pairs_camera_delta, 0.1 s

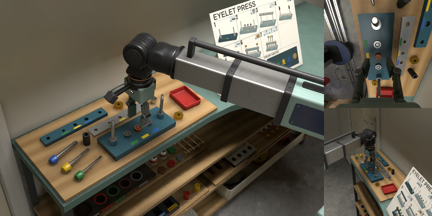R -69 27 1108, -7 75 66, -67 -53 53, 44. Camera 842, 7 -75 -66

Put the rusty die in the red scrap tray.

position x=-1 y=+16 z=+13 grip=-12
